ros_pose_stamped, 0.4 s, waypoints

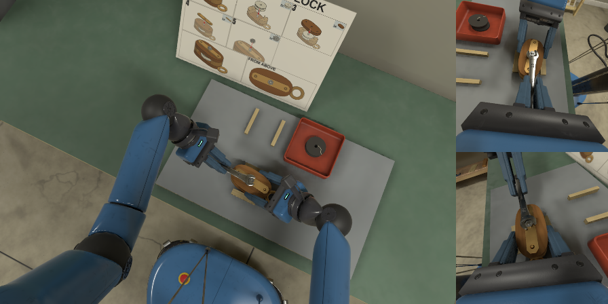R 446 43 52, 11 79 -60, 99 -14 -1, 58. L 449 145 84, -7 -71 -70, -100 9 1, 12. Base. Camera 279 55 950, 23 10 -97, 44 -90 1
right_pose: {position: {x: 0.4464, y: 0.0429, z: 0.0519}, orientation: {x: -0.678, y: -0.585, z: -0.333, w: 0.296}}
right_gripper: {position: 0.0585}
left_pose: {position: {x: 0.4485, y: 0.1447, z: 0.0842}, orientation: {x: 0.625, y: -0.679, z: 0.256, w: 0.288}}
left_gripper: {position: 0.0124}
base: {forward: 0.0000, left: 0.0000, turn_left: 0.000}

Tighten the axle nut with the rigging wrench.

right_pose: {position: {x: 0.4459, y: 0.0435, z: 0.0523}, orientation: {x: -0.674, y: -0.589, z: -0.333, w: 0.296}}
right_gripper: {position: 0.0485}
left_pose: {position: {x: 0.4747, y: 0.1395, z: 0.0850}, orientation: {x: 0.518, y: -0.765, z: 0.215, w: 0.317}}
left_gripper: {position: 0.0000}
base: {forward: 0.0001, left: 0.0000, turn_left: 0.000}
